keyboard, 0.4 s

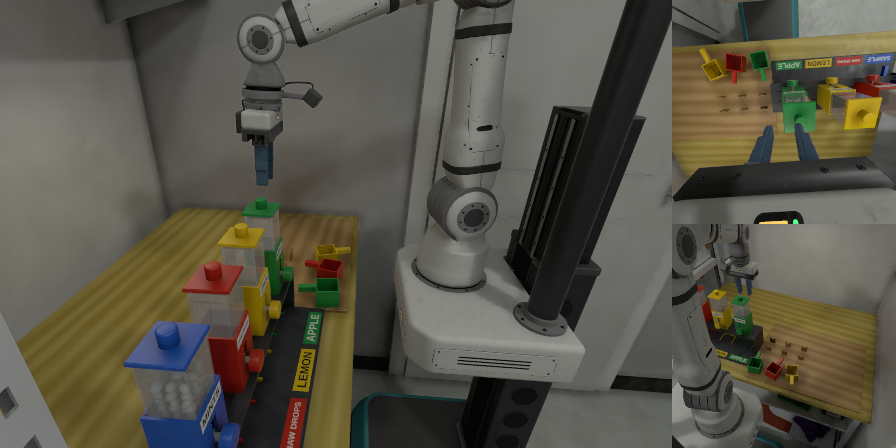R -128 203 624, -4 100 0, -6 0 -100, 30. Base. Camera 549, 1 43 90, 100 -2 0

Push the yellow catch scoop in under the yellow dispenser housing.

> d22 f17 w80 q5 j8
